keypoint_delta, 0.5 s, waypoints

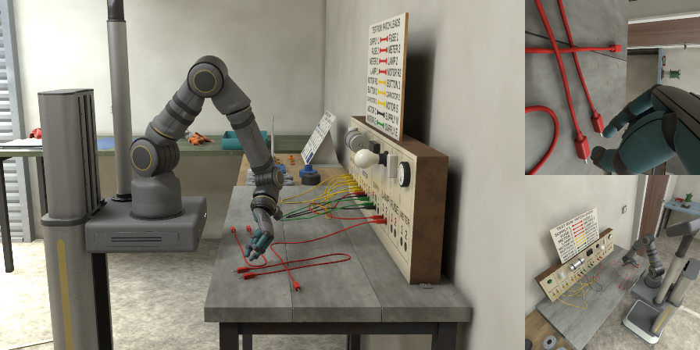R -32 459 1226, -55 80 -25, 42 0 -91, 6, tips 13 26 103, 14 52 104, 5 37 61. Base. Camera 499, 0 21 98, 100 0 0

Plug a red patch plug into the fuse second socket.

R508550494457459503458459488t500496501i499505501m500500501 B500500500
